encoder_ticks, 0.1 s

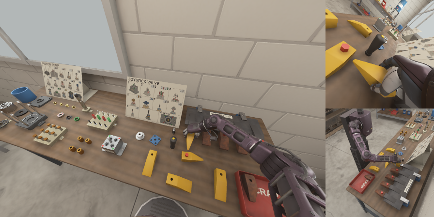R joints 58 32 -78 73 100 -56 -63, 505 -61 52, -1 1 -100, 1 100 1, 37, tips 13 16 104, 20 66 106, 5 66 106, -8 36 47, -18 35 43. Torso joints 788. Base. Camera 131 18 651, 68 17 -71, 25 -97 0
2708,2416,1166,2879,3185,1413,1328,37,13,16,104,20,66,106,5,66,106,-8,36,47,-18,35,43,788,0,0,2048

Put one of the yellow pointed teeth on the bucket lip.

2717,2394,1177,2828,3199,1394,1300,22,19,58,84,17,41,99,5,42,97,-8,35,48,-18,35,42,789,0,0,2048
